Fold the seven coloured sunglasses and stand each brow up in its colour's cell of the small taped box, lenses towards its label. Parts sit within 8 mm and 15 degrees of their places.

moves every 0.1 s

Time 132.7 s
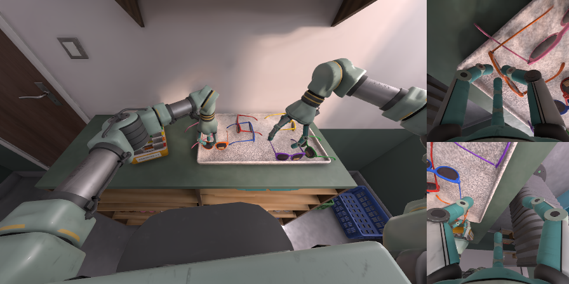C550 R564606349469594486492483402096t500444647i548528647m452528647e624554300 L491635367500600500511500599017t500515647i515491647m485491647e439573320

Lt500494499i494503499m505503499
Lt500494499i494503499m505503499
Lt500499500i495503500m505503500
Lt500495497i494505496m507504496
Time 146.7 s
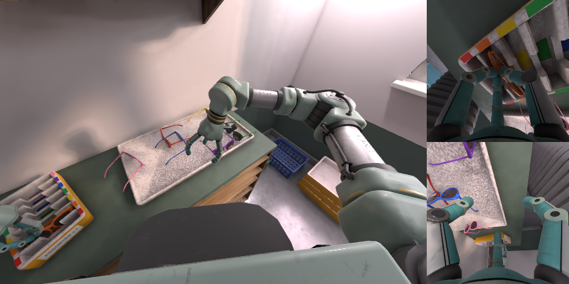C550 R489613337469594486491483402096t500444647i548528647m451528647e576563332 L359635269510599492422513562004t500512647i507495646m493495645e358551207

Lt500503500i503499500m497499500
R501499499 Lt500504499i504498500m496498500
Lt500506500i508497501m493497501
Lt500505500i507497501m493497501
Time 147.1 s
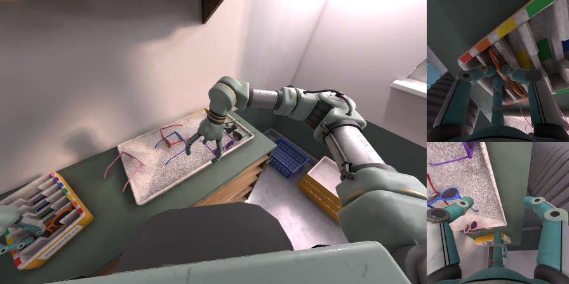C550 R488613337469594486491483402096t500444647i548528647m451528647e576563332 L359635269510599492422513562012t500516646i511493646m489493645e358551208

hold
hold
Li501499500
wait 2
L501494499m499500500
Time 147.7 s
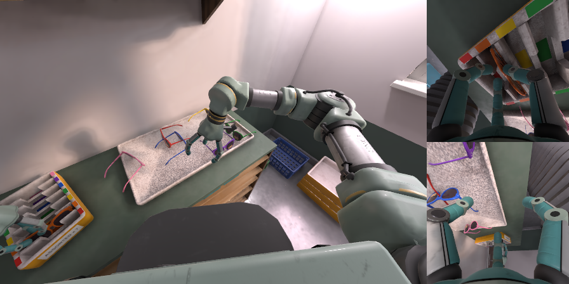C550 R488613337469594486491483402096t500444647i548528647m451528647e576563332 L359635269510599492422513562022t500519647i516491646m484491646e358551208

L501489499t500502500i503499500m497499500
L502477500500501500500
L504466503500504500500
L510461511500511500500
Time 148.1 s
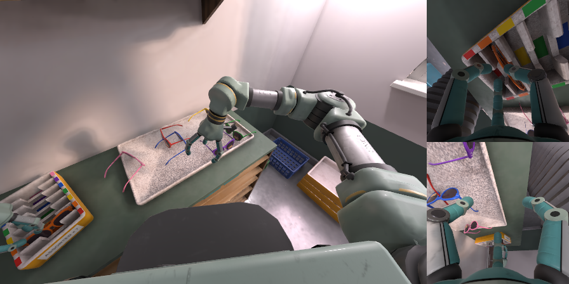C550 R488613337469594486491483402096t500444647i548528647m451528647e576563332 L359630269510599492423513563026t500521647i519490646m482490646e358550206

L517464520500520499500
L526475532500532499500
L533486541501542498500
L538493549501550497500
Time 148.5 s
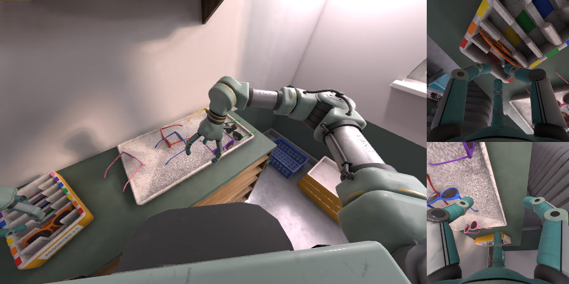C550 R488613337469594486491483402096t500444647i548528647m451528647e576563332 L365620278508599490446513583027t500521647i519490646m481490646e356551215

L542497552501553497500
L543497554502555497500
L544498554502555497500e503523571
L543497554503556497500
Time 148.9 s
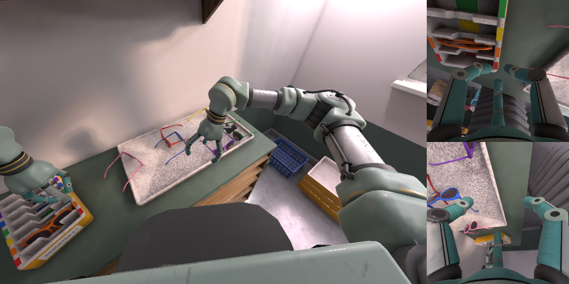C550 R488613336469594486491483402096t500444647i548528647m451528647e576563332 L378620296504599487504513599027t500521647i519490646m481490646e355559236

L543497554503556497500
L543497553504556497500
L543497553504555497500
L543498553505555497500
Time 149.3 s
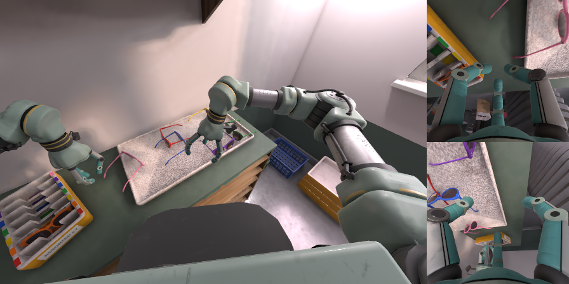C550 R488613336469594486491483402096t500444647i548528647m451528647e576563332 L390619312501599489556509582027t500521647i519490646m481490646e359562258

L543497553505555497500
L542498552506554497500
L539497549506552497500
L534497542505544498500
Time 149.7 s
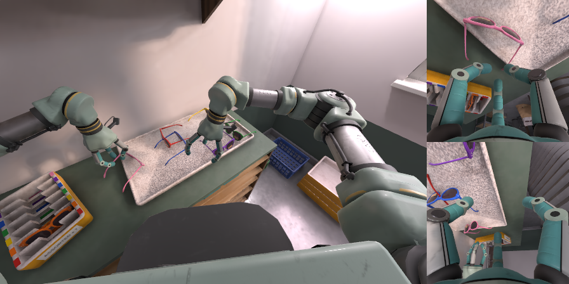C550 R488613336469594486491483402096t500444647i548528647m451528647e576563332 L405619332499600496596502527027t500521647i519490646m481490646e367562275

L527498533504535498500
L518498521503523499500
L511498512502514499500
hold
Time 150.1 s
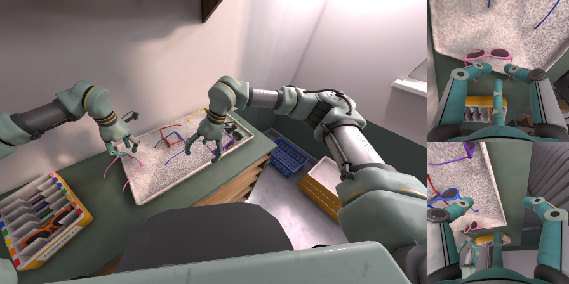C550 R488613336469594486491483402096t500444647i548528647m451528647e575563331 L412619341500600499600500495027t500521647i519490646m481490646e372561283

hold
hold
L501499499
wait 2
L501501499t500498500i498500500m501500500
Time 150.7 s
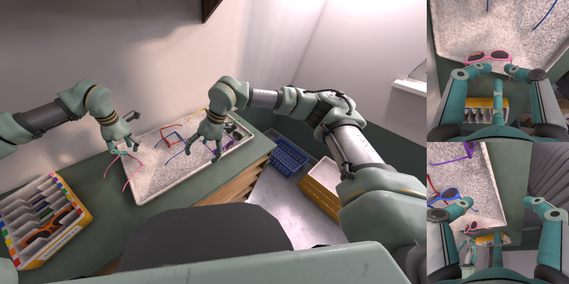C550 R488613336469594486491483402096t500444647i548528647m451528647e576563332 L412619342500600500600500493027t500521647i519490646m481490646e372561284

L501506500t500494498i492504497m507504497
L501518500t500498499i498501499m502500499
L501529500t500494498i493504497m507504497
L501537500t500499501i500500502m499499502
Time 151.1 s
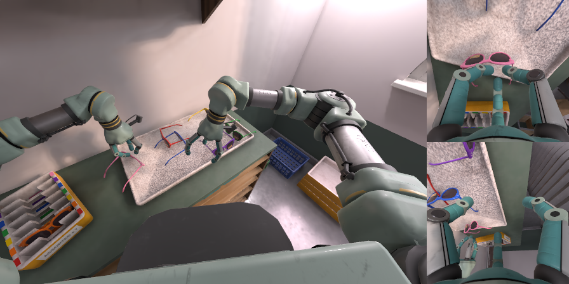C550 R488613336469594486491483402096t500444647i548528647m451528647e576563332 L412625342500600500600500493016t500516645i514492644m486492644e372564284

L501538499t500498501i499500502m500500502
L501530499t500498501i500500502m500500502
L501520498t500496501i497502501m503502501
L501509499t500496500i496503500m504502500
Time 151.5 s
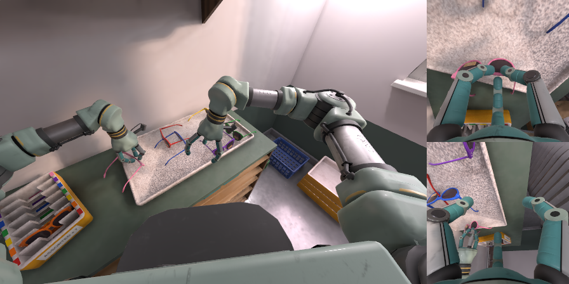C550 R488613336469594486491483402096t500444647i548528647m451528647e576563332 L412635342500600500600500493014t500514646i513492647m486492647e373569284

Lt500496500i496503500m504502500
Lt500495500i495503500m504503500
Lt500495500i495502500m502501500
Lt500501500i495503500m500500499
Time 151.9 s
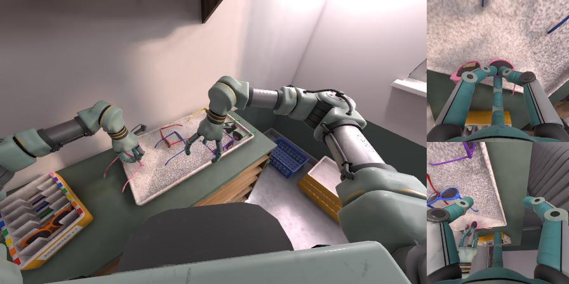C550 R488613336469594486491483402096t500444647i548528647m451528647e576563332 L412636342500600500600500493006t500509647i509495648m488493647e373570284

Lt500495497i493504495m508505495
Lt500490494i487507491m516509491
Lt500485491i482509486m521512487
L501495499i483508488m519511488
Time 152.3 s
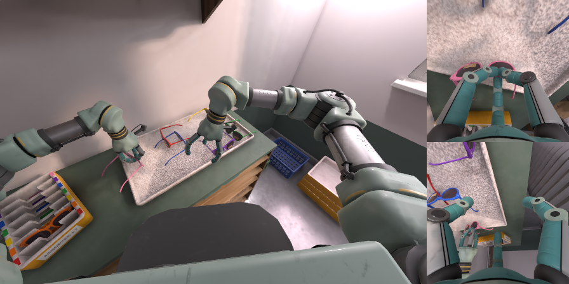C550 R488613336469594486491483402096t500444647i548528647m451528647e576563332 L412636342500600500600500493001t500508645i507498645m490494646e373570284

L501491499t500487493
L501479499t500488493
L501462499
L502447499501498500500
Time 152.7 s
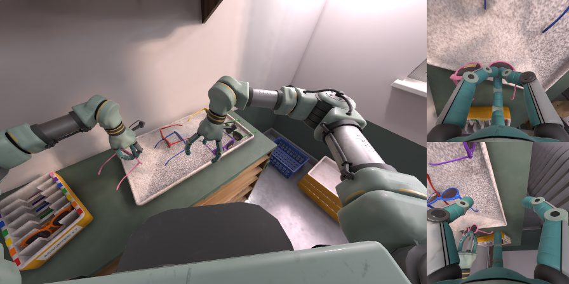C550 R488613336469594486491483402096t500444647i548528647m451528647e576563332 L412629342500600500600500493001t500507645i507498645m490494646e373567284

L503438497500495500500
L504444495500489500500
L506457493500480500500
L510475491500469500500
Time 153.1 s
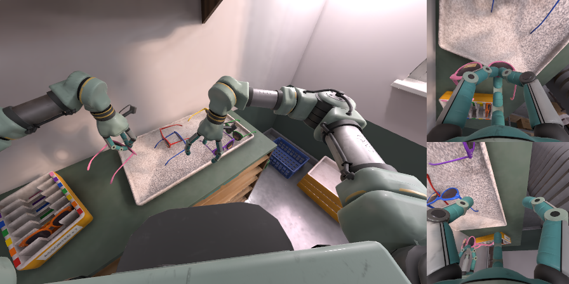C550 R488613336469594486491483402096t500444647i548528647m451528647e576563332 L413612341500600500600500507001t500507645i507498645m490494646e372558284

L513488489500458500500e503508503
L515495487500451500500
L515498486500447500500
L515499485500445500500
